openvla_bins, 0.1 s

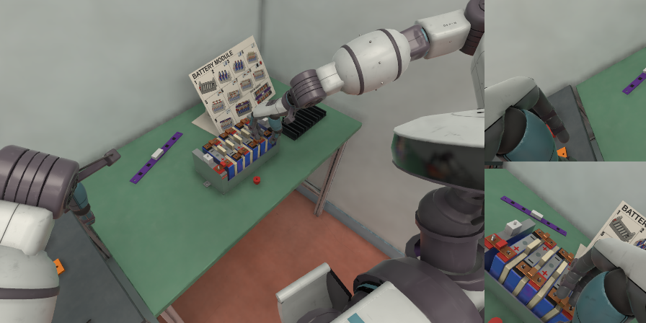R 81 -87 968, 3 66 75, -82 -41 39, 31, tips 21 33 153, 33 84 154, 9 84 155. L -337 105 585, 2 66 75, 77 47 -43, 11, tips 22 -36 153, 23 -81 155, 9 -54 93. Base. Camera 850, -2 -66 -75

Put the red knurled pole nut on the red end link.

127 132 125 128 113 111 67 128 128 128 128 128 128 128 128 128 128 128 128 128 128 128 25 128 128 128 128 128 128 128 128 128 128 128 128
